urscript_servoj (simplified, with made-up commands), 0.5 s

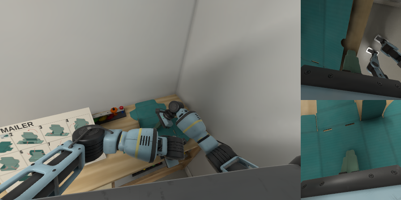R joints 47 13 -28 74 60 -91 -78, 491 -86 18, -12 57 -81, 97 22 1, 0. L joints 76 -6 -101 91 50 -89 25, 319 -106 18, 21 5 -98, -95 -21 -22, 0. Torso joints 488. Base. Head -6 43. Camera 133 -9 617, 73 -8 -68, -11 -99 0
right: servoj([0.8215, 0.2186, -0.4878, 1.2933, 1.0392, -1.5868, -1.3537])
right: rq_move(255)
left: servoj([1.3231, -0.1109, -1.7639, 1.5889, 0.8733, -1.5585, 0.4385])
left: rq_move(255)
set_torso([0.488])
set_base([0.000, 0.000, 0.0000])
set_head([-0.1091, 0.7509])

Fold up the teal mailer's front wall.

right: servoj([0.8181, 0.2119, -0.4958, 1.2739, 1.0333, -1.5812, -1.3597])
left: servoj([1.3510, -0.1111, -1.7821, 1.5902, 0.8196, -1.5765, 0.4519])
set_base([0.000, 0.000, 0.0001])
